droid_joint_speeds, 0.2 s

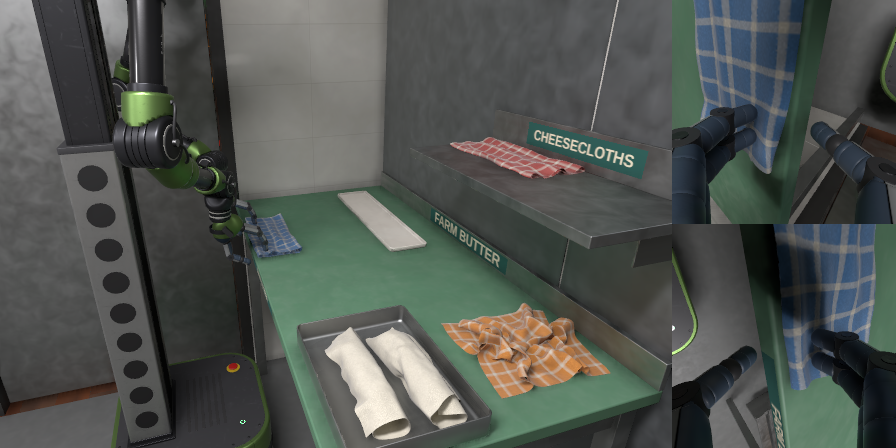R joints -63 -23 88 2 -66 63, 244 -58 803, 62 0 -79, 79 0 62, 48, tips 0 -33 145, 12 32 147, -12 32 147. L joints -37 -33 93 1 -62 37, 246 158 803, 62 0 -79, -79 0 -62, 47, tips 0 32 146, 12 -31 147, -12 -32 147. Torso joints 818. Base. Camera 103 -1269 1393, 28 88 -39, 95 -31 -1

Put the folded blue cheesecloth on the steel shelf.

[0.01, 0.01, -0.06, 0.00, 0.05, -0.01, 0.62, 0.000, 0.000, 0.000, 0.000, 0.000, 0.000, 0.000, 0.000, 0.000, 0.04, 0.03, -0.08, 0.00, 0.05, -0.04, 0.62, 0.000, 0.000, 0.000, 0.000, 0.000, 0.000, 0.000, 0.000, 0.000, 0.000, 0.000, 0.000, 0.00]
